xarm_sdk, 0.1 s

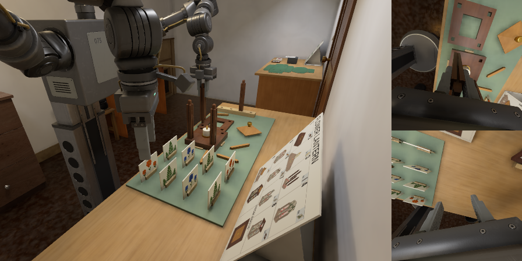R 492 -391 1085, 0 0 -100, 34 -94 0, 58. L 439 194 1009, 0 1 -100, 98 -18 0, 22. Base. Camera 704 -717 1312, -28 84 -46, 95 31 -1
right.set_servo_cartesian([491.8, -391.3, 1085.1, -179.8, 0.1, 20.2])
right.set_gripper_position(450)
left.set_servo_cartesian([439.3, 193.5, 1008.6, 179.9, -0.4, 79.8])
left.set_gripper_position(166)
base.move(0.0, 0.0, 0.0)

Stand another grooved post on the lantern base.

right.set_servo_cartesian([491.6, -390.5, 1085.8, -179.9, 0.2, 20.2])
left.set_servo_cartesian([435.4, 182.5, 1006.5, 179.9, -0.2, 79.8])
left.set_gripper_position(0)
base.move(-0.1, 0.0, 0.0)
